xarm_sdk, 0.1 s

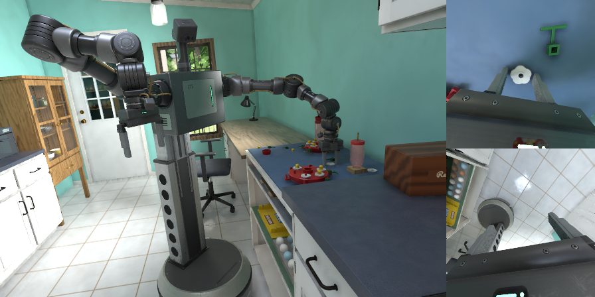R 316 -471 309, 0 0 -100, 0 -100 0, 110. L 611 401 22, 0 0 -100, 76 64 0, 52. Base. Camera 970 -914 481, -61 75 -25, 79 60 -10
right.set_servo_cartesian([316.0, -470.7, 309.2, -180.0, 0.0, 0.0])
right.set_gripper_position(850)
left.set_servo_cartesian([610.7, 401.0, 22.3, 179.9, 0.0, 130.1])
left.set_gripper_position(401)
base.move(0.0, 0.0, 0.0)

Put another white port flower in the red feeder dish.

left.set_servo_cartesian([610.6, 401.0, 22.2, 179.9, 0.0, 130.2])
left.set_gripper_position(261)
base.move(-0.1, 0.0, 0.0)
